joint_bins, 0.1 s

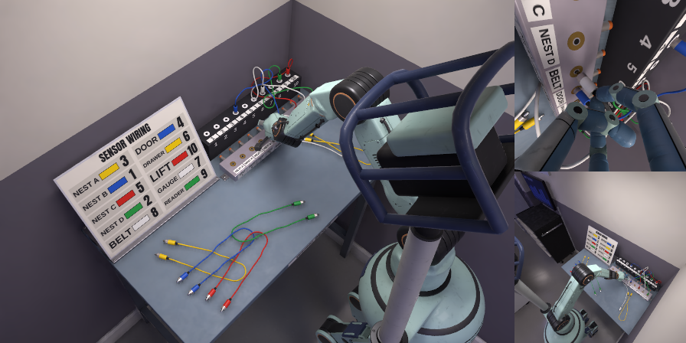R joints 3 35 110 -128 26 148, 615 -122 83, 64 -39 -66, 59 -30 75, 12, tips 0 28 100, 6 0 141, -7 0 141. Torso joints 287. Base. Camera -89 673 1240, 41 -43 -80, -72 -70 0

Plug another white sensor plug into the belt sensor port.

128 129 128 127 128 129 32 128 128 128 128 128 128 128 128 128 128 128 128 128
